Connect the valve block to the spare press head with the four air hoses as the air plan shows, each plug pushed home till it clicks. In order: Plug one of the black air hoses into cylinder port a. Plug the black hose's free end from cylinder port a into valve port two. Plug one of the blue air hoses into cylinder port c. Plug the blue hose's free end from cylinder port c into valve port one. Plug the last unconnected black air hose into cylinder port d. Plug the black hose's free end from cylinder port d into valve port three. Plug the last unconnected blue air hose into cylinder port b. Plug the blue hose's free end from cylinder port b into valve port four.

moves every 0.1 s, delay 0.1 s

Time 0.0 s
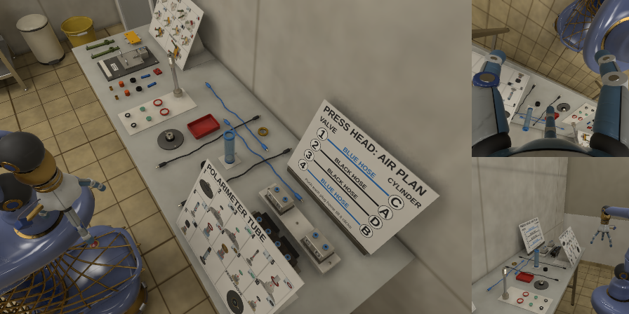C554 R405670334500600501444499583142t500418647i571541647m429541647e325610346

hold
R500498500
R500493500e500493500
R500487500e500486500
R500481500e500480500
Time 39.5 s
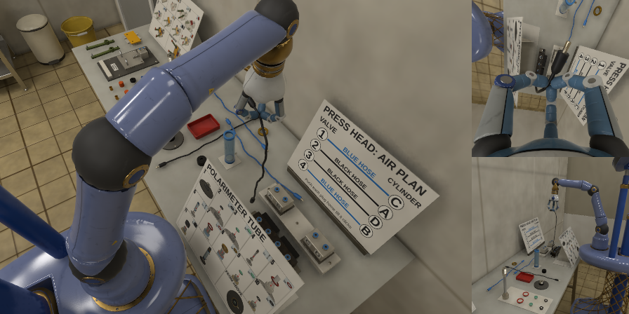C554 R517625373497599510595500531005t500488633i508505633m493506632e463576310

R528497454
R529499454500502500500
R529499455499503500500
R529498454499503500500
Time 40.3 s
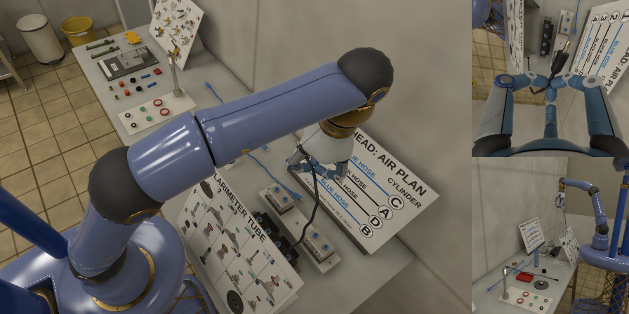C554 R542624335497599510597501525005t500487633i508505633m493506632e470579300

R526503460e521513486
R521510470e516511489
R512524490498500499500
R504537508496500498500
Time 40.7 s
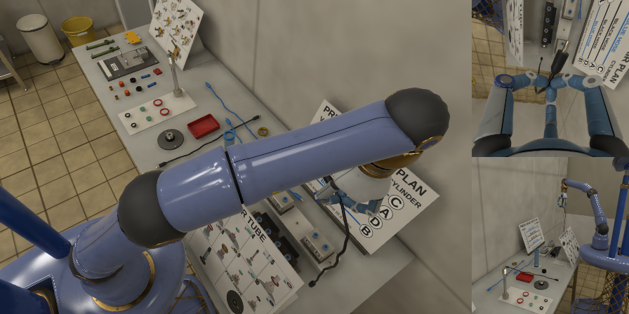C554 R553627320497599511597501524005t500487633i508505633m493506632e478584294

R498544519492500497500
R495546523487500495500
R494547527483500493500
R494545529481500492500
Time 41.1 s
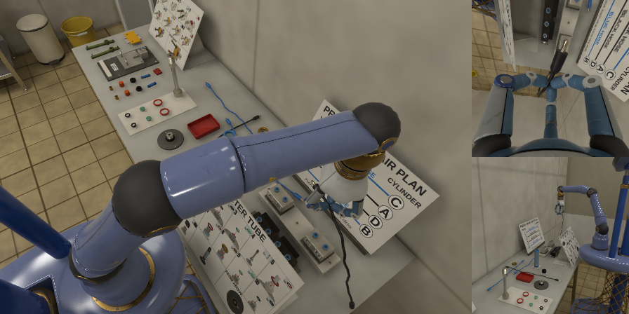C554 R552646327502600496597499524005t500487633i508505633m493506632e476583297

R493541533480500492500
R492538538480501491500e511509532
R491534542480500491500
R489532546480500492500
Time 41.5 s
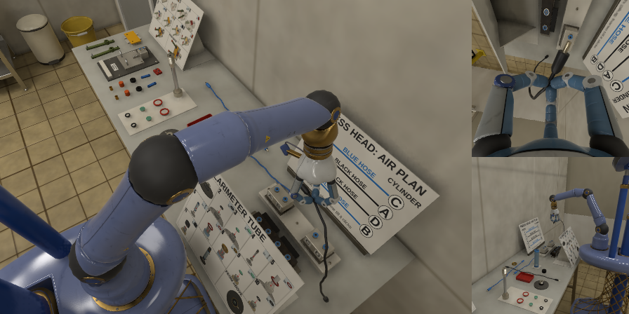C554 R549663341513594468597495524005t500487633i508505633m493506632e478584309

R489531547480500492500
R490531547480500492500
R490532545480500492500
R489534544480500492500
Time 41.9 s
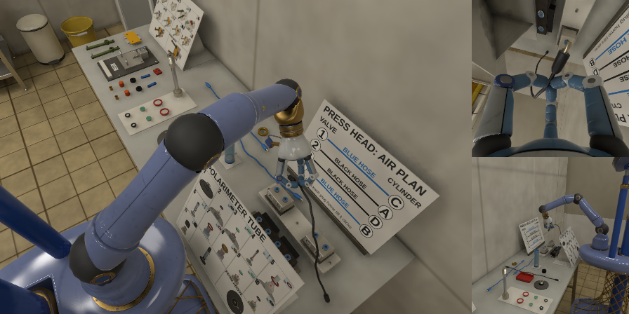C554 R545676359523579443596491527005t500487633i508505633m493506632e485595330

R489537539479500492500
R490541533480500492500e501562553
R492542525483499493500
R495539516487499494500
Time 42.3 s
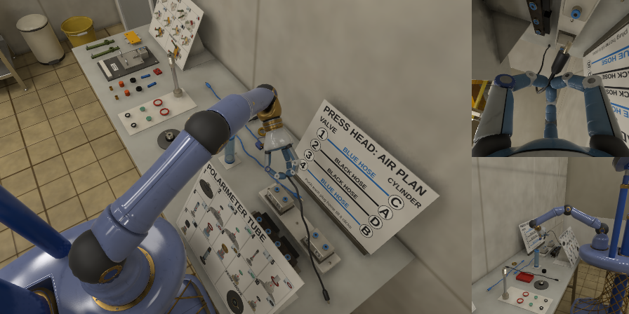C554 R541691375531556423595488529005t500487633i507505633m493506632e487619355

R497531507492499497500i497497498
R499523502
R500513499500500500500
hold
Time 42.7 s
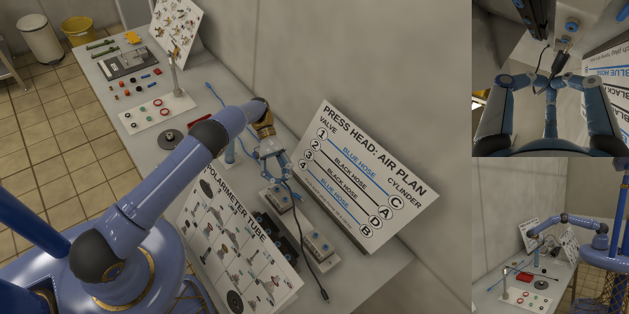C554 R540703378533547418594488531005t500487634i507505633m493506632e486636365

hold
hold
hold
hold
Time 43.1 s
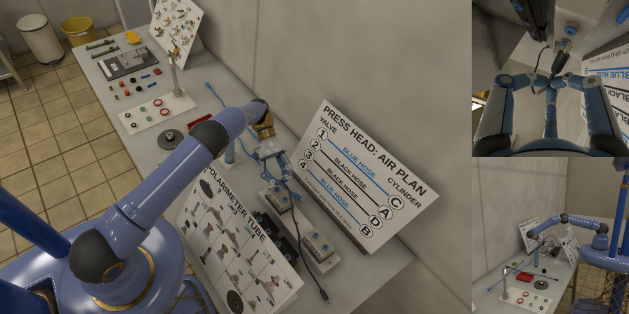C554 R540704377533547418594487531005t500487634i507505633m493506632e486636365

R500502499495500498500
R501505498490500496500
R501507497488500495500
R500506497489500496500e491525511
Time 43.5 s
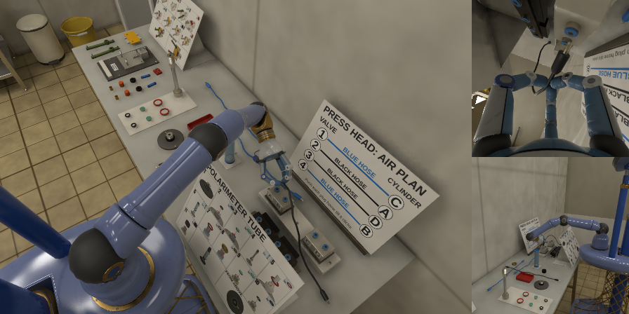C554 R540705377535538414594487532005t500487634i507505633m493506632e485641367

R500503498493499497500i497498498e492514508
hold
hold
hold
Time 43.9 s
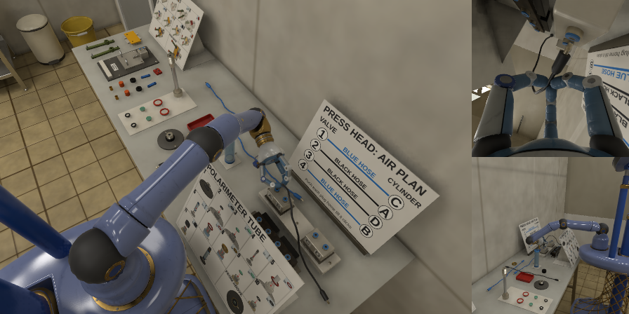C554 R540706376536530412593486534004t500487634i507505632m493506632e482647370

hold
hold
hold
hold
hold
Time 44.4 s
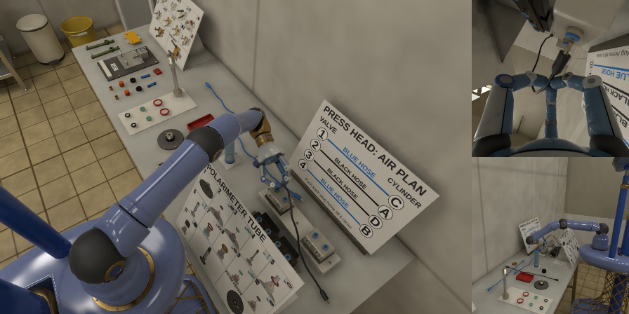C554 R540706376537530412593486534004t500487634i507505632m493506632e482647370

hold
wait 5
R501501498
R503502496
R503503495e499500502
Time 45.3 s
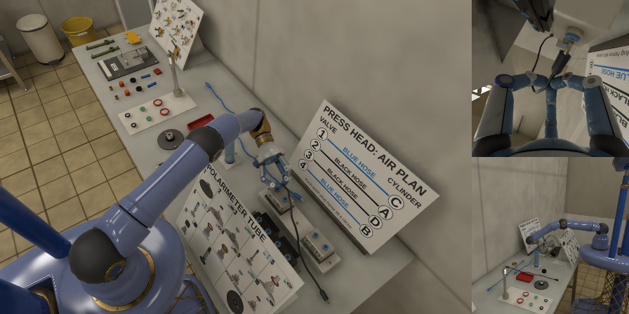C554 R540706376537530412593486534004t500487634i507505632m493506632e482647370

R503503496e496499502
R503502496
R503502496
R503502496
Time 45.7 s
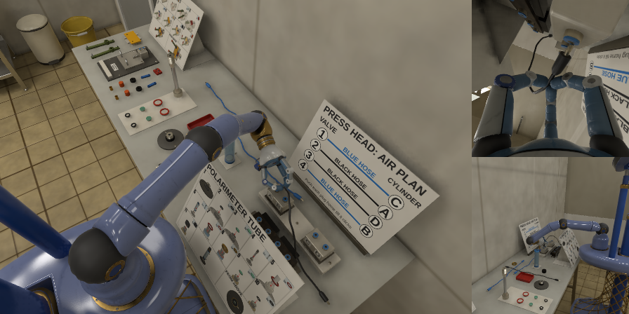C554 R542707374537530412593486534004t500487634i507505632m493506632e482647370

R502502497
R502502497
R502502497
hold
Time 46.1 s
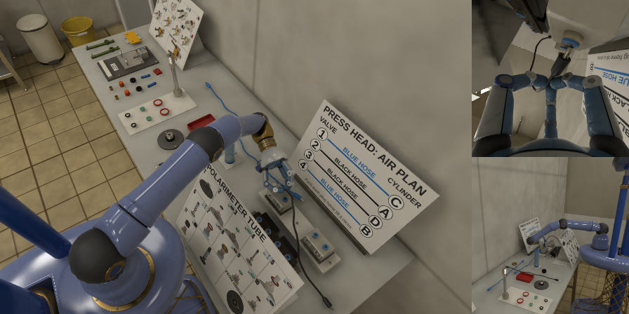C554 R543708373536530412593486534004t500487634i507505632m493505632e482647369

R500500500
R498499503
R496499506
R496498508
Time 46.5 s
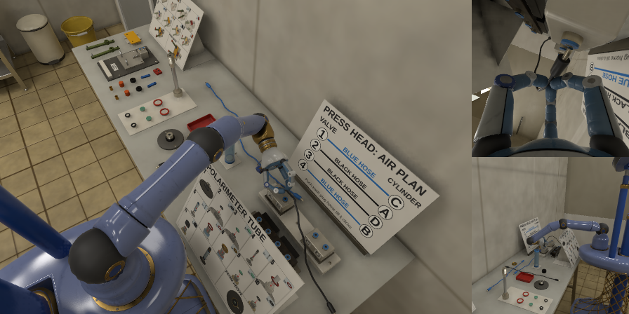C554 R543708373536530412593486534004t500487634i507505632m493505632e482648370

R496498508
R496498507
R496499507
R497501505
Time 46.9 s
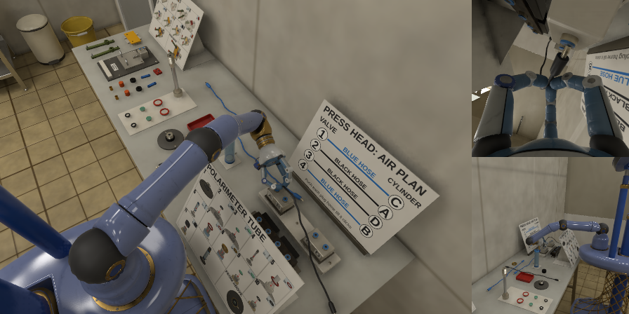C554 R541708376536530412593486534004t500487634i507505632m493505632e481650371

R499502503
R500504501
R500504500
hold
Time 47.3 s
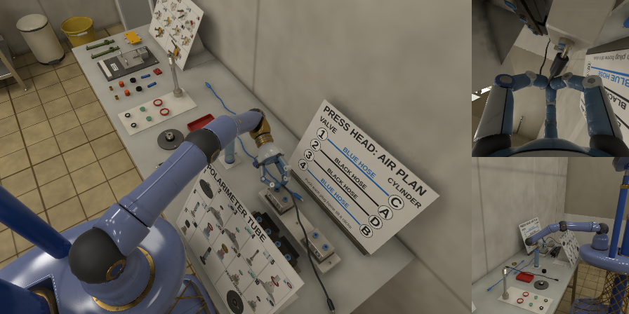C554 R540709378537530412593486534004t500487634i507505632m493505632e480652372

hold
R500500500
hold
hold
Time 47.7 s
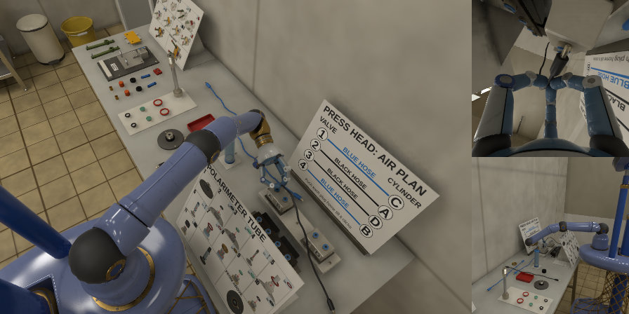C554 R540709378537530412593486534004t500487634i507505632m493505632e480653372

R500495499
R501491498
R503492495
R505497491
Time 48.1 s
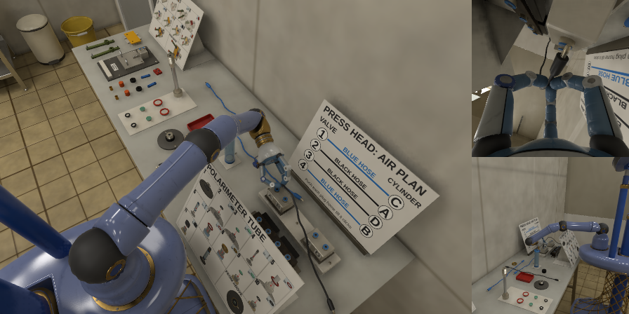C554 R540708377537530412593486534004t500487634i507505632m493505632e480651371

R506499489
R506500489
R506500489
R506501489
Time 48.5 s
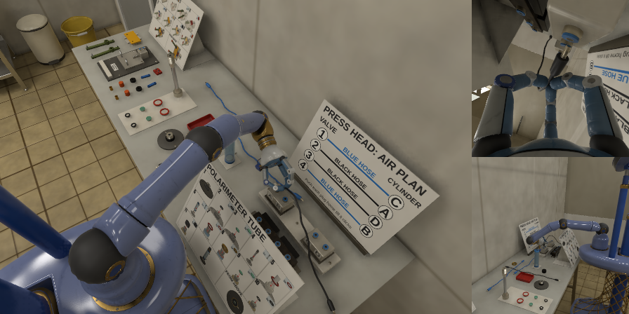C554 R543707373537530412593486534004t500487634i507505632m493505632e482647370

R503501493
R501500498
hold
hold
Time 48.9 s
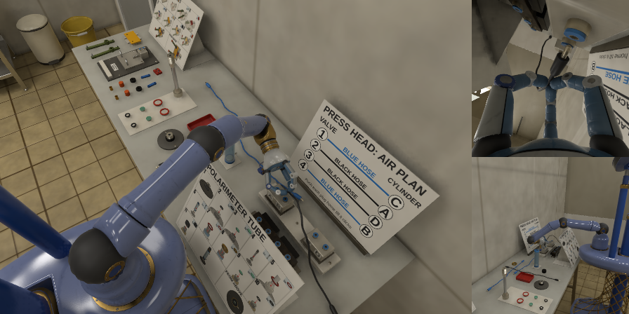C554 R544707370536530412593486534004t500487634i507505632m493505632e483645369

hold
hold
hold
hold
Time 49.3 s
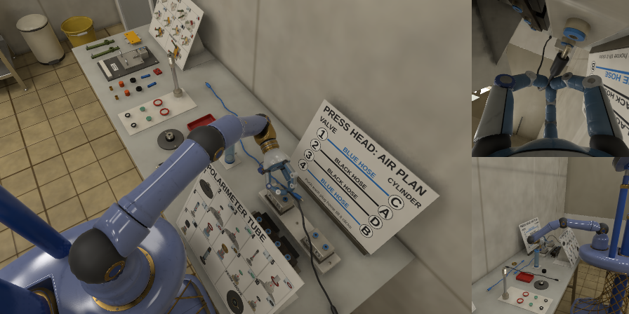C554 R544707370536530412593486534004t500487634i507505632m493505632e483645369

R499501501
R498502503
R497503503
R498503503
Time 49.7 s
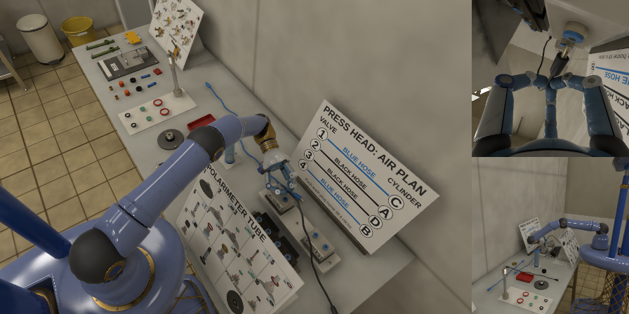C554 R544708371536530412593486534004t500487634i507505632m493505632e483646369

R499503502
R499503502
R498502503
R497500505
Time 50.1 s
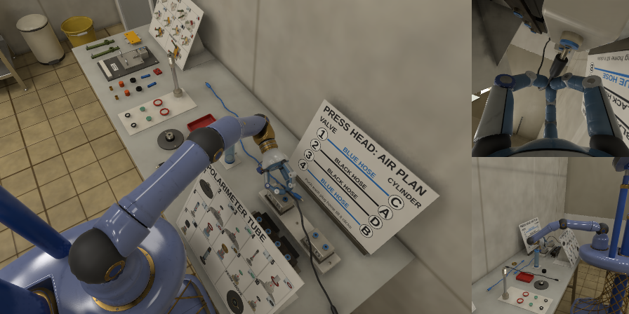C554 R544709372536530412593486534004t500487634i506505632m492505632e483648369

R496499507
R496498508m502498499
R495498508
R495498508i500497499
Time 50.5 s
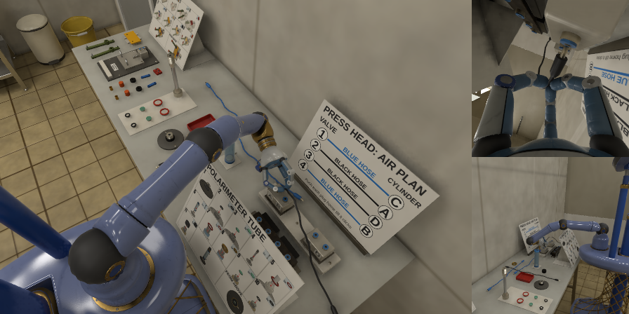C554 R542708374536530412593486534004t500488634i505506632m491505632e482649370

R495499508
R495499508m502499499
R496500508
R496500508
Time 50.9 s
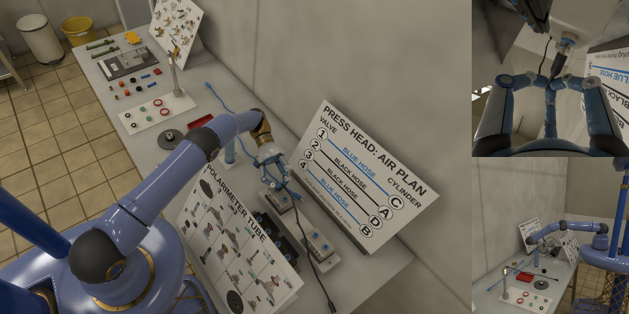C554 R540707377537530412593486534004t500488633i505506632m491505632e480650372

R497501507
R497503505
R498505503
R499505501
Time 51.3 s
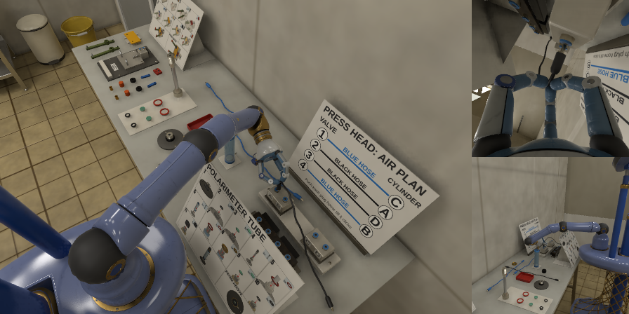C554 R539707380537530412593486534004t500488633i505506632m491505632e479653373

hold
R501504500
Ri499497499m503498498
hold
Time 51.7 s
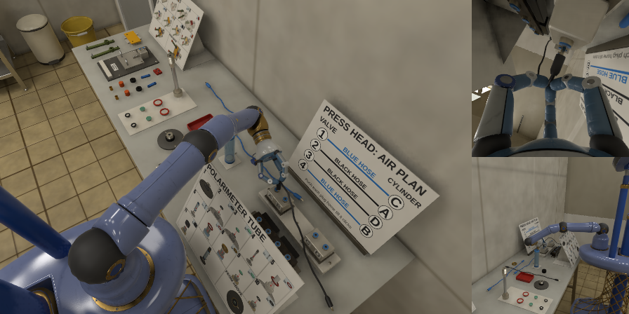C554 R539707380537530412593486534004t500488633i505506632m491505632e478654373

hold
R500501500
R500499500
R500498500
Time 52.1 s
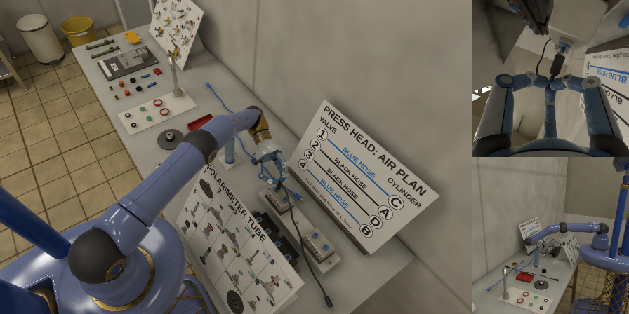C554 R539707380537530412593486534004t500488633i505506632m491505632e478654373

R500497499
hold
R501499500m503499499
Ri500497499
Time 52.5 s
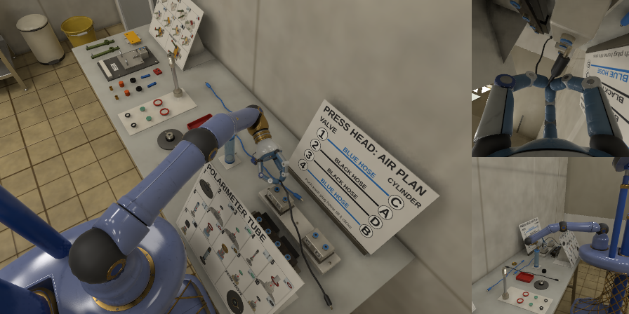C554 R539706380537530412593486534004t500488633i505506632m491505632e479652373

R500499500m502499499
hold
hold
Rm501499499
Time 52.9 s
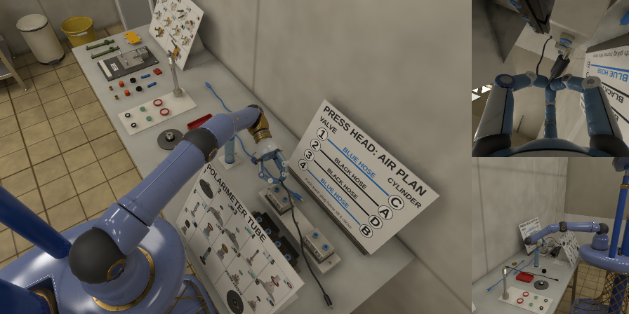C554 R539706380537530412593486534004t500488633i505506632m492505632e478652373

R500500499i501497500
R501500496
R502501492
R503501491
R503501491
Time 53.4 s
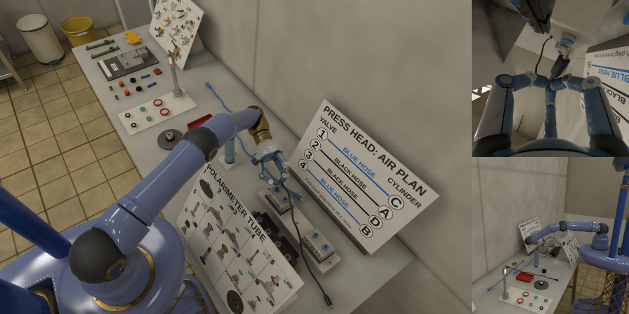C554 R539706379537530412593486534004t500488633i505506632m491505632e479650372

R503501491
R503501491
hold
R500500498
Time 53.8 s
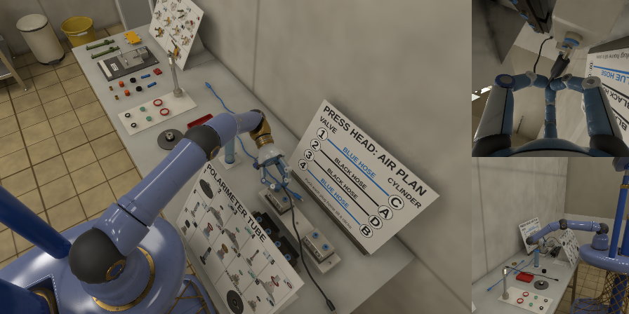C554 R541707375537530412593486534004t500488633i505506632m491505632e480647371

hold
hold
hold
hold
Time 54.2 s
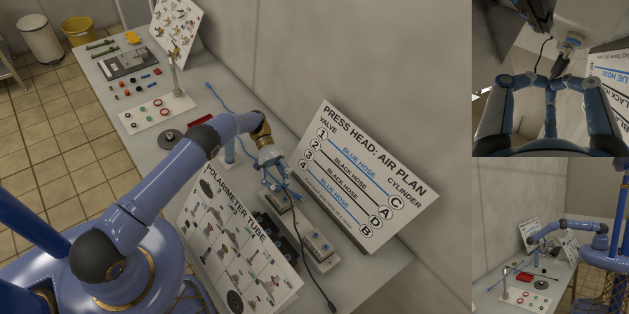C554 R541707374536530412593486534004t500488633i505506632m491505632e481647371

R501501499
R502503497
R503504497
R503503497
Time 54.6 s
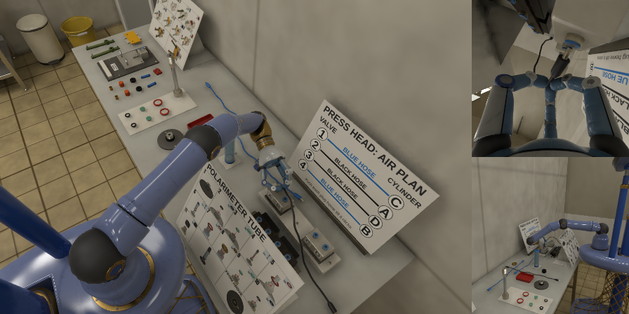C554 R541708374536530412593486534004t500488633i505506632m491505632e481647371

R503502497
R502502497
R502502497
R502502497e506502497
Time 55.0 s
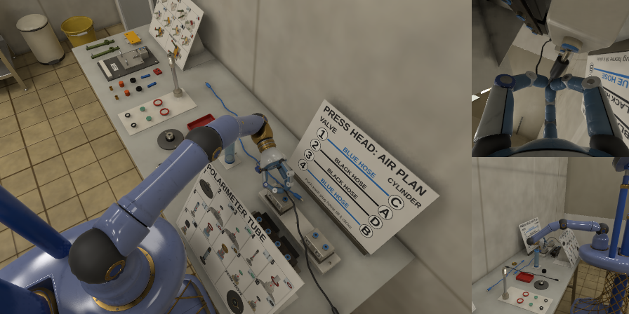C554 R542709373536530412593486534004t500488633i505506632m491505632e482648370

Re505501497
R500500501t500502499
R497499504
R496498506
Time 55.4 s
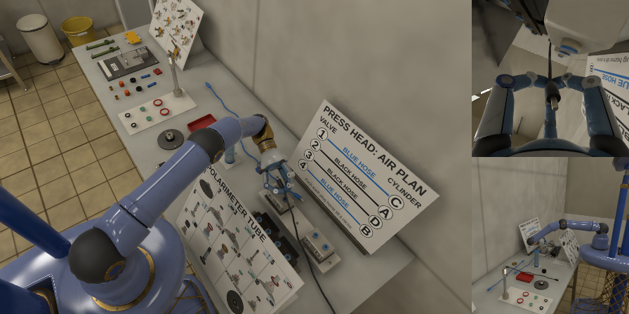C554 R542709373536530412593486534003t500489633i506505632m492504632e483648369

R496497507
R496497508
R495498508
R496498508
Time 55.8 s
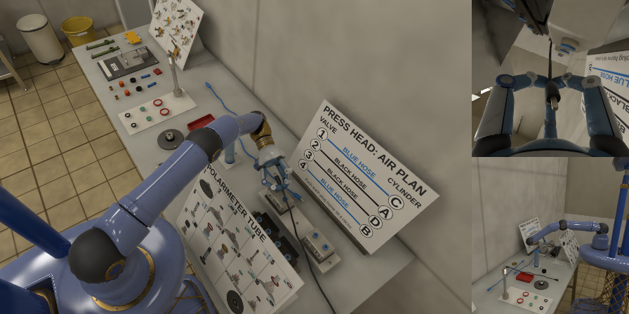C554 R541708376536530412593486534003t500489633i506505632m492504632e481649371

R496498508
R496499507
R497501506
R499502504
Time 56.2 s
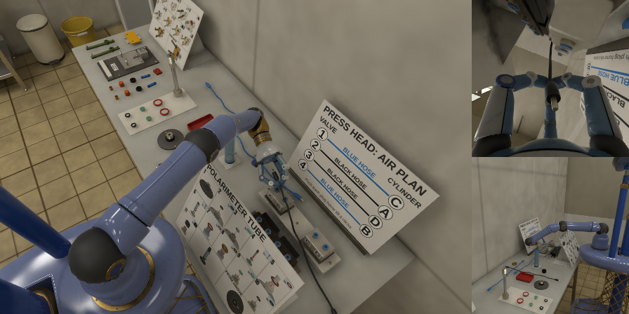C554 R539708379537530412593486534003t500489633i506505632m492504632e480652372

R500503502
R500504500i500499500
hold
hold
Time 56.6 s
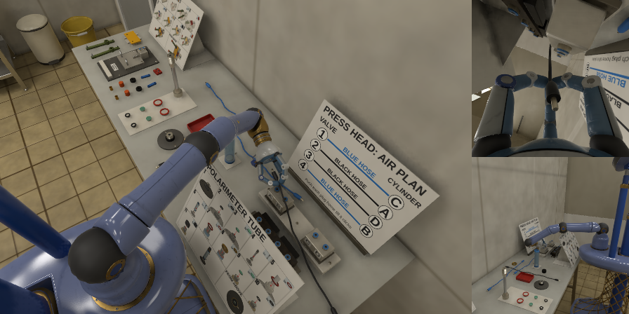C554 R539710380537530412593486534003t500489633i507505633m492504632e479655372

hold
Rm500501500
hold
Ri502501500m500501501
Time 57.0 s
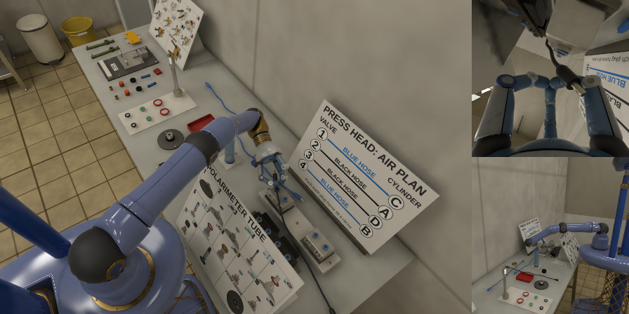C554 R539710380537530412593486534002t500490632i507504633m492504632e479655372

hold
hold
hold
hold
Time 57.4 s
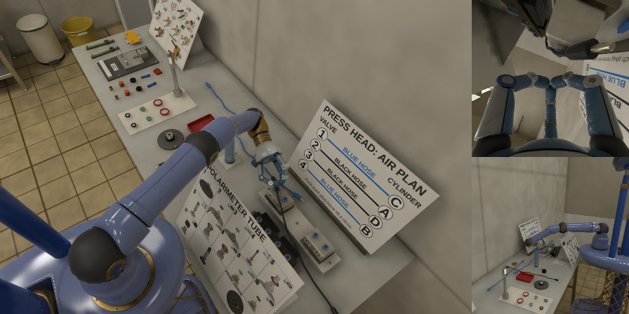C554 R539710380537530412593486534004t500490632i509505633m492505633e479655372

hold
hold
R493501501508498505500
R486503503516495511500
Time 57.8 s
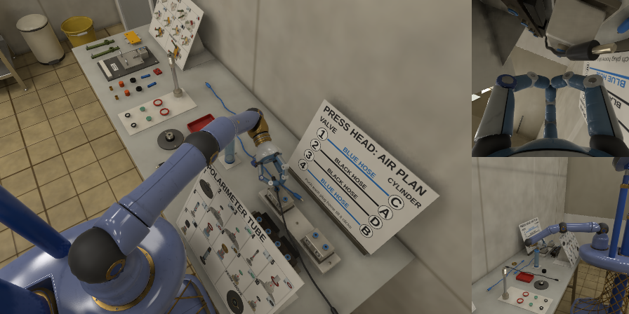C554 R539710380537531412593486534004t500490632i509505633m492505633e479655372

R483503503520493513500
R483503504521493513500
R483504504521494514500
R483505505521494514500
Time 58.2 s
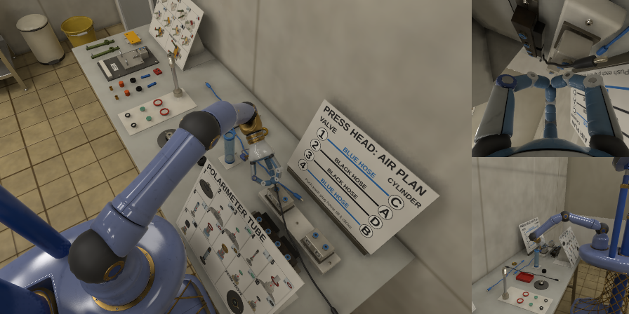C554 R531713382536560429591493541004t500490632i509505633m492505633e481631367

R483507506521494514500
R482508506521494514500e511470469
R482510507521494514500e512476468
R483512509521494514500e512481470
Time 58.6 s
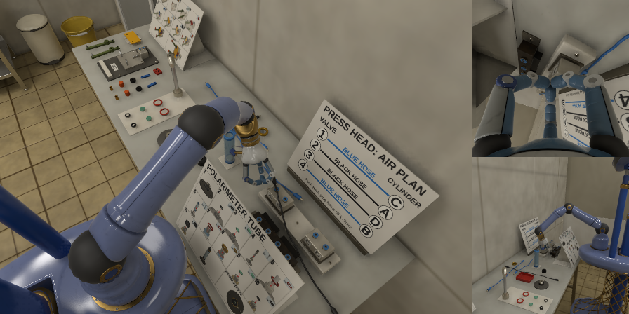C554 R523717384527584453588498548004t500490632i509505633m492505633e484615355

R483513510521493514500e513486471
R483514510520493513500e515491471
R484516509519494512500
R485517509517495511500
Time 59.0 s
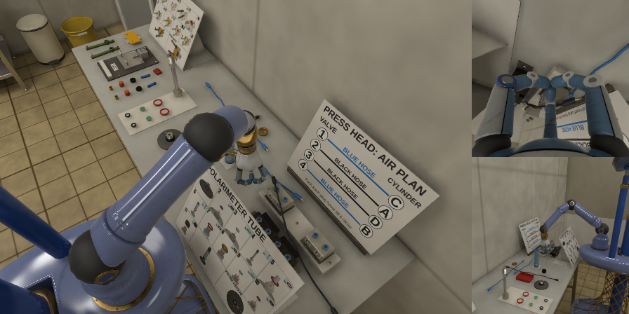C554 R515723389513597481583500556004t500490632i509505633m492505633e489608344

R488518508515496510500
R491519506512496508500
R494521505509497506500
R494523504507498505500
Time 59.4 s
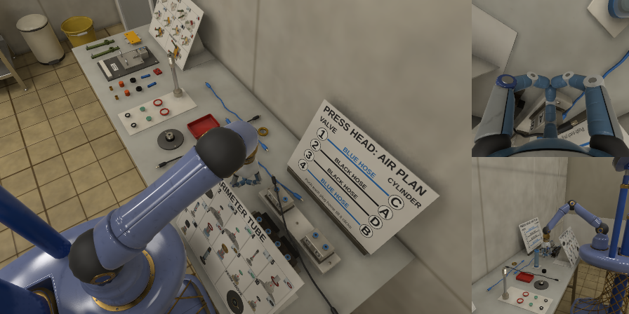C554 R509731393501600500579499561004t500490632i509505633m492505633e495610336

R495522504506498504500
R496519504506498503500t500497501i502501500m497501500
R498512502504499502500t500492501i507504500m492504500
Rt500486501i512507500m488507500
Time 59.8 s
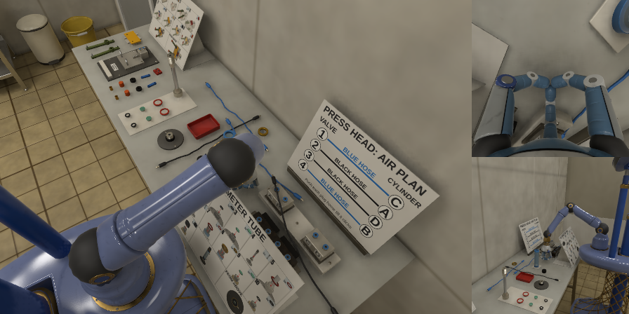C554 R507740395495600508577499563006t500489633i510505633m491506633e500617335

Rt500483501i515509500m485509500
Rt500486501i512507500m488507500
hold
Rt500497500m496502500
